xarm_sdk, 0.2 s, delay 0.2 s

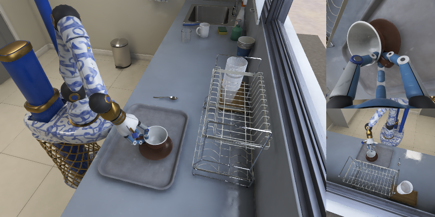R 441 -126 985, 46 19 -87, -82 -29 -49, 1, tips 0 -11 147, 7 5 145, -5 5 144. Camera 671 -597 1660, -20 68 -70, 97 26 -3
arm.set_servo_cartesian([441.0, -125.6, 985.3, -150.3, 1.4, -69.8])
arm.set_gripper_position(8)
arm.move_thumb(0.0, -10.5, 146.5)
arm.move_index(6.8, 5.3, 144.6)
arm.move_middle(-4.9, 4.7, 144.4)

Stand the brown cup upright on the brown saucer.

arm.set_servo_cartesian([440.2, -125.7, 978.3, -150.1, 1.4, -69.8])
arm.set_gripper_position(95)
arm.move_thumb(1.0, 15.6, 128.6)
arm.move_index(-4.2, -14.8, 132.6)
arm.move_middle(4.1, -16.3, 131.3)
